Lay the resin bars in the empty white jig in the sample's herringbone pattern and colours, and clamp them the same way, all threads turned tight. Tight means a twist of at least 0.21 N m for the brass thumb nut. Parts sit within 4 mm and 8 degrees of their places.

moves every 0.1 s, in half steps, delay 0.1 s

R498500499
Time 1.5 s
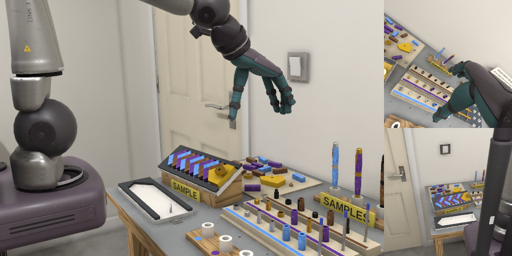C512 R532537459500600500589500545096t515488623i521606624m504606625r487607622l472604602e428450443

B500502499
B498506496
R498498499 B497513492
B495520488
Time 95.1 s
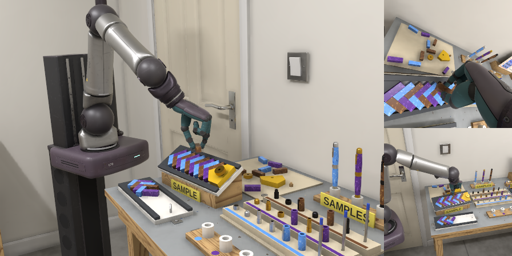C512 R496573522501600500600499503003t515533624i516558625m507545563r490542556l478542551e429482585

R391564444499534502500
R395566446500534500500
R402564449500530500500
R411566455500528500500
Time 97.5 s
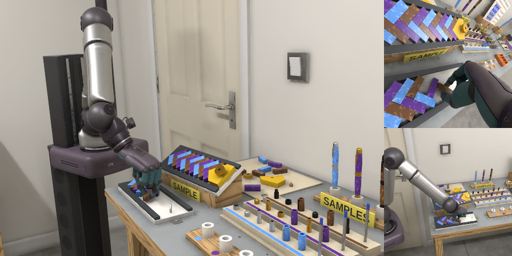C512 R467599509500600500594500466003t515533624i516558625m507545563r490542556l478542551e427484576

R505500524t501509497i502491497
R504502517t500503499i500497499
Rt500499500i500501500
Rt500497500i499503500
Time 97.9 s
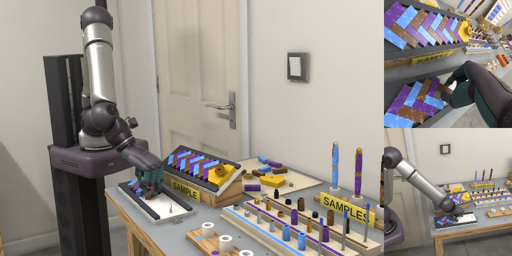C512 R468599512500600500594500466004t515532624i516559626m507545563r490542556l478542551e427484577

R497500501t500496500i499504500
hold
Rt500499500i500503500m500500502r500498502l500499501
Rm500499506r500498506l501498505
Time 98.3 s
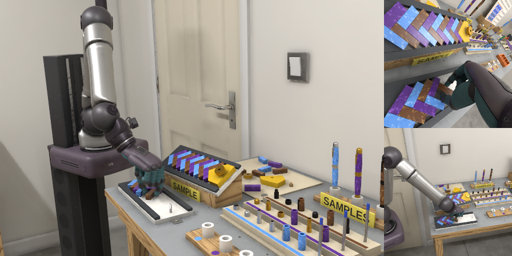C512 R468599512500600500594500466010t515529624i515563626m507545563r490542556l478542551e427484577

Rm500499504r500499506l501499504
R499482502m500499506r500500504l501498504
R499456502m499501504r500500502l501498503
R512432512498498499500t500498500i499503500r500500502
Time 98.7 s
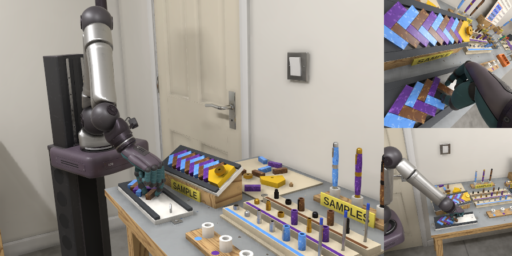C512 R468598512500600501594500466010t515529624i515564626m507544570r490540562l479539556e426483579

R533422530500492500500m500500502r500500502l500500502
R559424550500488500500i500502500m500500502r500500502
R577428564500484500500r500500502
R588434573500484500500m500500501l500501501
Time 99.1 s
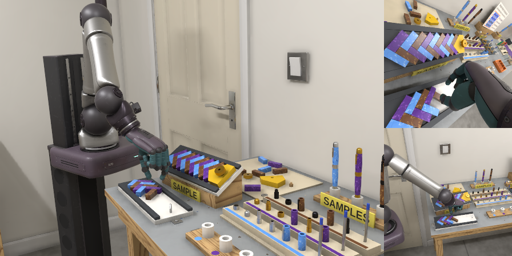C512 R474585518500600500595500470014t515527624i515567626m506544573r490540565l479538559e424480590

R593436577500482500500m500499501
R595440578500482500500
R597446579500482500500
R598462580500482500500
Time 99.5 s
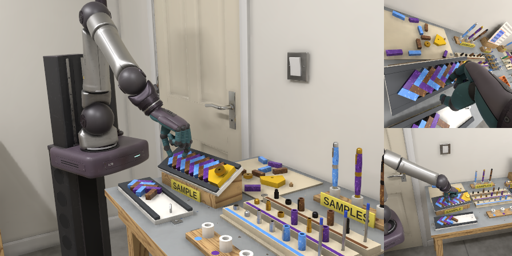C512 R491575531500600500598500480013t515527624i515567626m506544574r490540566l479539559e421479597

R601482583501480498500
R603502584501480498500
R602520586501480498500
R601532583500480500500
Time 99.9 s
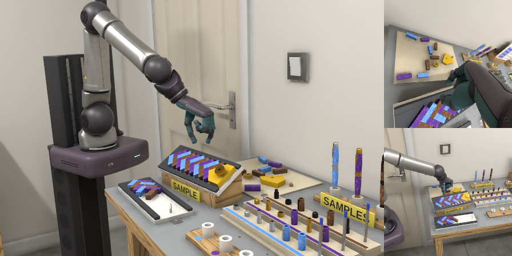C512 R508572545500600500600500491013t515527624i515567626m506544574r490540566l479539559e425479596

R599540582500480500500
R598542582501482498500
R598544582501482498500
R598544582501482498500e576524485
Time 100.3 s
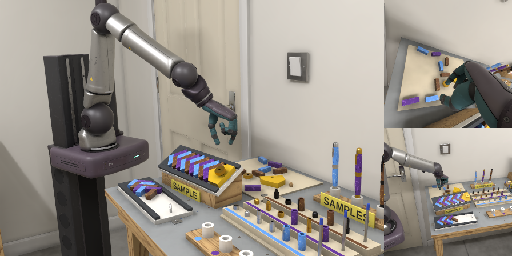C512 R526579559499600500600501503013t515527624i515567626m506544574r490540566l479539559e435482592

R598544582501480498500
R596542581501482498500
R592542575499482497500
R585544570498484499500
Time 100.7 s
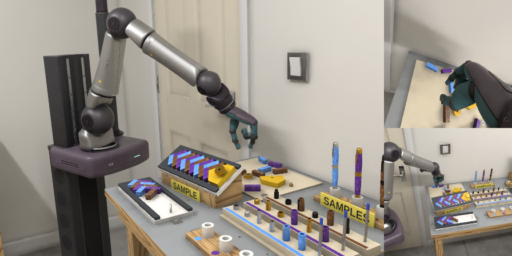C512 R543587573500600500599500514013t515527624i515567626m506544574r490540566l479539559e449487590

R577548564498484499500
R559542550501488498500
R533526530
R510510511501498498500
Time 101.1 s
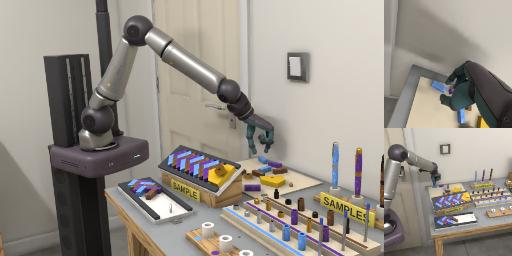C512 R556595583499600500597501523013t515527624i515567626m506544574r490540566l479539559e459493589

hold
hold
R498498499
R498500499
R498516499
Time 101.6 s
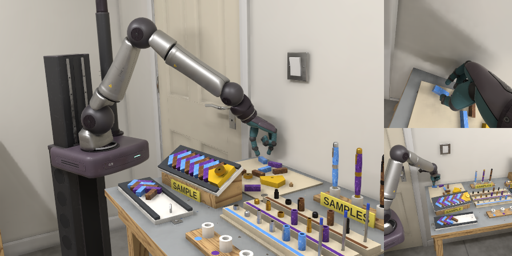C512 R557595584500600500597500523013t515527624i515567626m506544574r490540566l479539559e460493589

R496532498t500504500i500495500
R496532498
R496520498t500504500i500494500
R497506501t500504500i500494500
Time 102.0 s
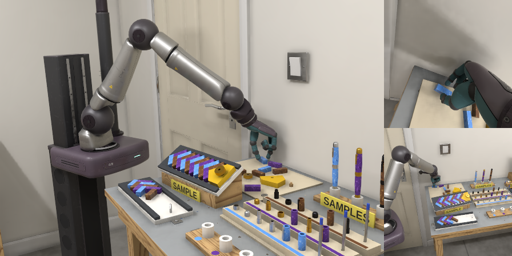C512 R557600583500600500597500523008t515530624i516563626m506544574r490540566l479539559e462495587

Ri500494500
Rt500504500
Rt501503499i501495498
Rt501508497i502490496m500500498r500500498l500500498
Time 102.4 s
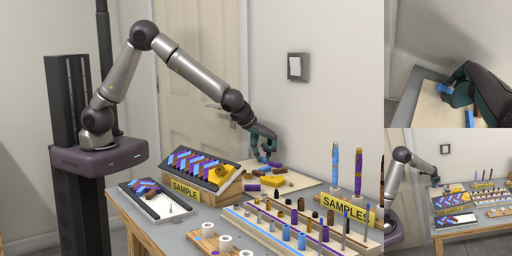C512 R557600584500600500597500523004t515532625i515559626m506544574r490540566l479539559e462495587

Rt501512496i502487495m500500497r500500497l501500497
Rt501513496m500500497
Rm500500497r500500497l501501497
R496498498m500500497r500500497
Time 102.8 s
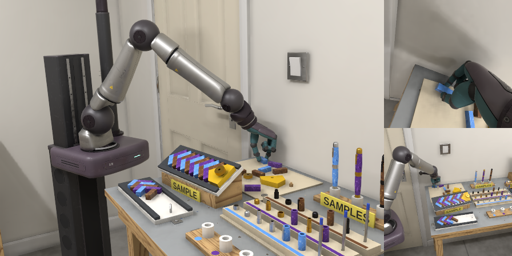C512 R557601584500600500597500523003t515533624i516558625m506544571r490540563l479539557e462495587

Rm500500497l500500498
Rm500500497r500500497l500500498
R496498498
Rm500500497r500501497l500501498
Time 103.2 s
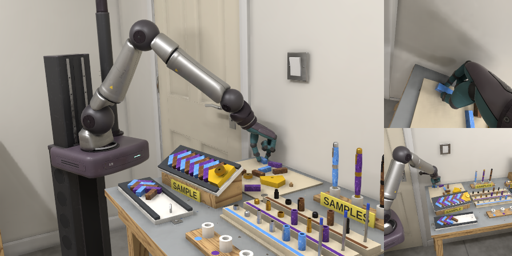C512 R557601584500600500597500523003t515533624i516558625m506544567r491540559l479540554e462495587

hold
Rm500500497r499501498l500501498
R496482500
R496454498
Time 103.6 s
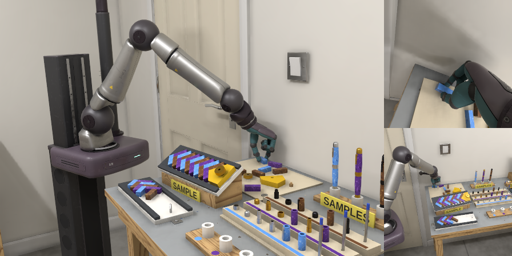C512 R557601583500600500597500523003t515533624i516558625m506544564r490541557l479541551e461495587

R487430490500508500500t502513496m500501499r500502499
R470422474500520500500
R451432457500532500500
R441448446500542500500
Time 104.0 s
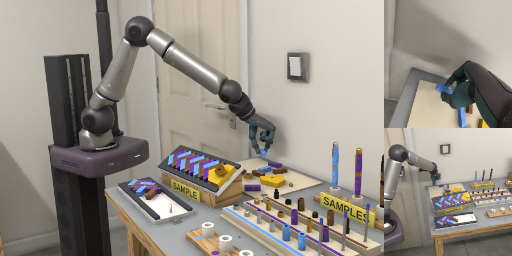C512 R554590581500600500599500517003t515533624i516558625m507545563r490543556l478541551e454489592

R436460442500546500500
R432466440500548500500
R432468440500548500500
R431468437500548500500
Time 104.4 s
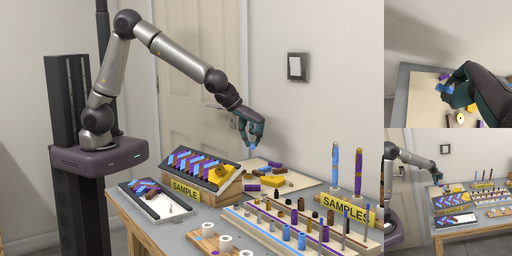C512 R543583571500600500599500490004t515533624i516558625m507545563r490543556l478541551e445484599

R433470438500548500500
R433470438500550500500
R433470438499550502500
R431468437499548502500
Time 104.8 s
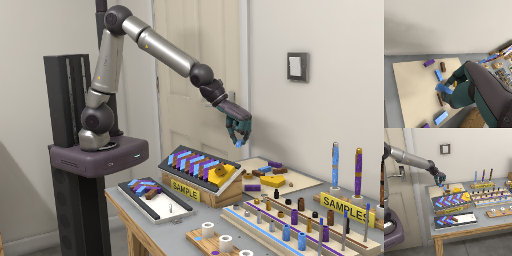C512 R533579562500600501594500465004t515533624i516558625m507545563r490543556l478541551e439482603

R431468437499548502500
R430468439500548500500e472494529
R433470438500550500500
R432472440500550500500
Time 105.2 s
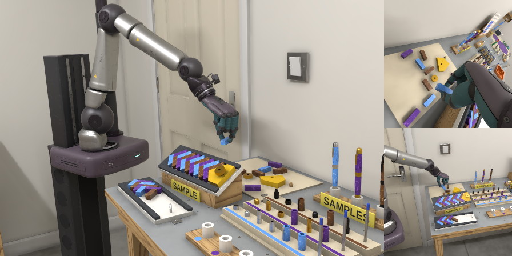C512 R521573550500600500577500437004t515533624i516558625m507545563r490543556l478541551e432480610

R433478438499548502500
R433484438499548502500
R433490438498548499500
R433496438498548499500
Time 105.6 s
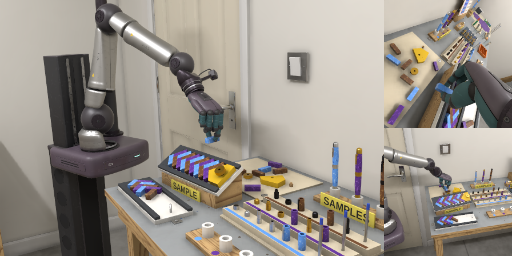C512 R509569539500600500556500417004t515533624i516558625m507545563r490543556l478541551e430479612

R432502440500548500500
R431510437499548502500
R433520438499550502500
R433532438500550500500
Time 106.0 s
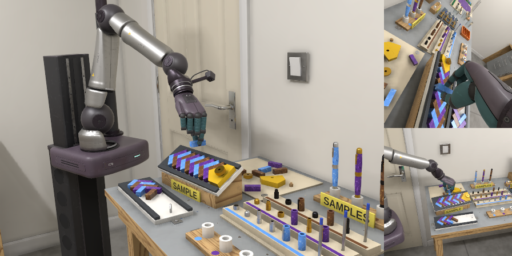C512 R498570529500600500530500405004t515533624i516558625m507545563r490543556l478541551e435481614

R432542440500548500500
R430548439500548500500
R432556440500548500500
R434566441500548500500
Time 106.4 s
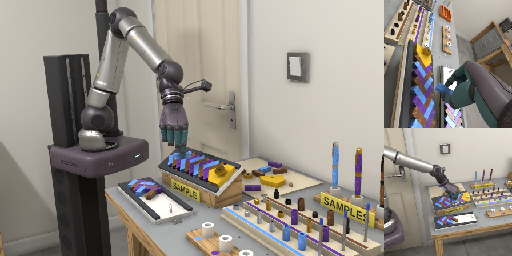C512 R487577518500600500502500400004t515533624i516558625m507545563r490543556l478541551e447485613

R438572443500544500500
R442572449499540502500
R454558460498530499500
R473534477498518499500
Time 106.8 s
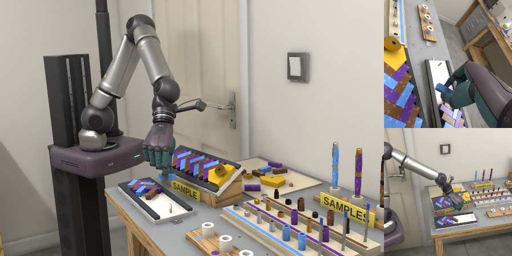C512 R477590509500600500476500403004t515533624i516558625m507545563r490543556l478541551e461492608

hold
R496502498
hold
hold
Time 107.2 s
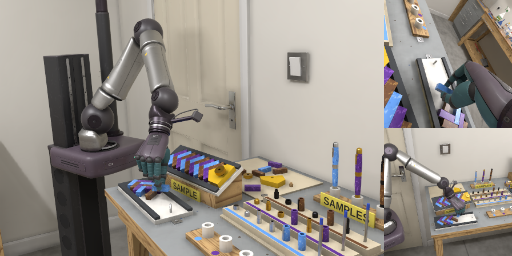C512 R475593507500600500471500404004t515533624i516558625m507545563r490543556l478541551e463493607

hold
R499512502500496500500
R498526504500492500500
R492534509
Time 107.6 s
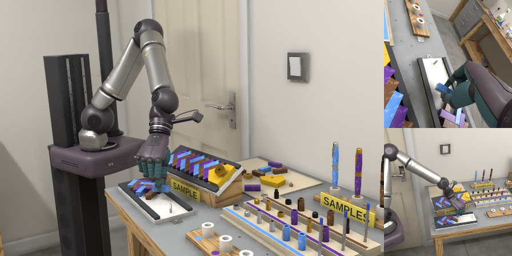C512 R475595507500600500473500404004t515533624i516558625m507545563r490543556l478541551e464494606

R486528512500494500500
R478518515
R476510516
R475504513
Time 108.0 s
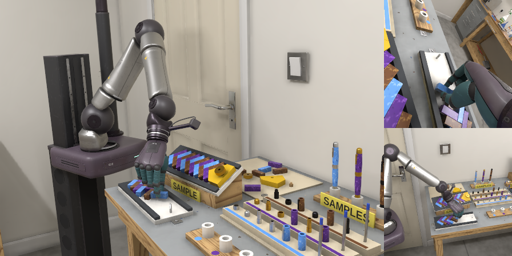C512 R472599509500600500475500403004t515533624i516558625m507545563r490543556l478541551e464494606

R476500509t501510497i501491497
R483500504t500503499i500497499
R490500502t500499500i500501500
Rt500497500i500503500
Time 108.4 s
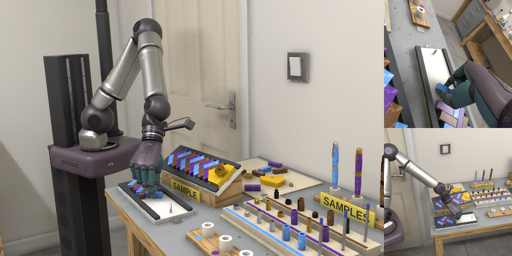C512 R470599510500600500475500403005t515532624i516559626m507545563r490543556l478541551e463493607

Rt500497500i499503500
hold
Rt501500500i499503500m500500502r500499502l500499502
R498500499t500501500i500503500m500499506r500498506l500498505
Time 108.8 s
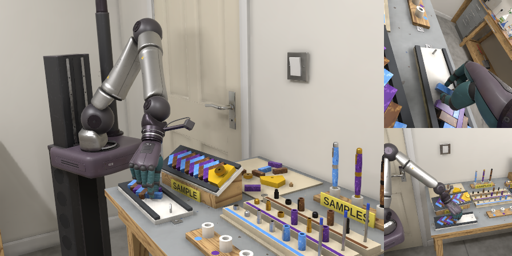C512 R470599510500600500475500403009t515529624i515562626m507545563r490543556l478541551e462493607

Rt500500501m500499504r500499505l500499504
R498484499m500499506r500499503
R497454501m500501504r500500502l500500502
R509432508500490500500t500497500i500503500m500501504r500500502
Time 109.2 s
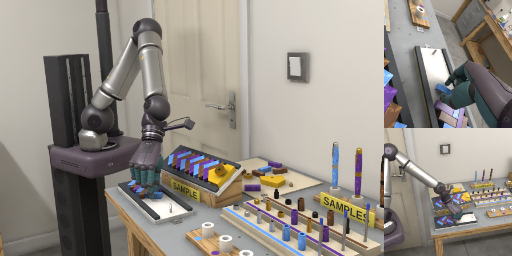C512 R470597510500600500475500403010t515529625i515565626m507544570r490541562l478540556e461492608

R526428520500476500500m500500502r500500502
R544440530500462500500m499500502r500500502l501500502
R552452536500454500500r500500502
R555460539500452500500m500500501r500500502
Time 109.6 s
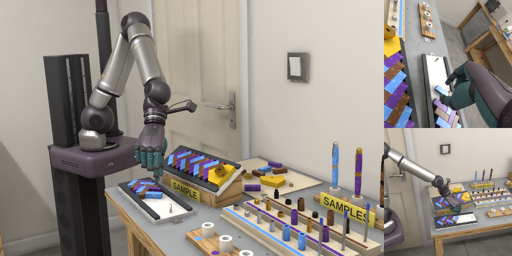C512 R476586515500600500493500400014t515526625i516567626m506545573r490541564l479540558e449486612

R557464540500452500500m500499501l500500501
R559464541500452500500r500499501
R559464541500450500500l500499501
R557464540501450498500
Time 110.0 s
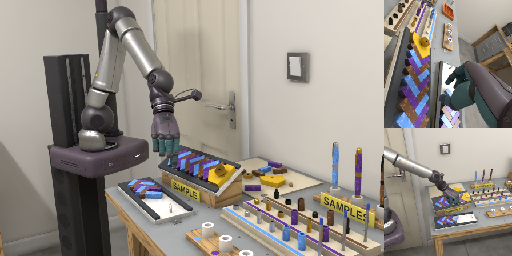C512 R486580521499600500522500402014t515526625i516567626m506544574r490540566l478539559e437481611

R557464540501450498500
R557466540501452498500
R557468540500452500500
R557474540500452500500
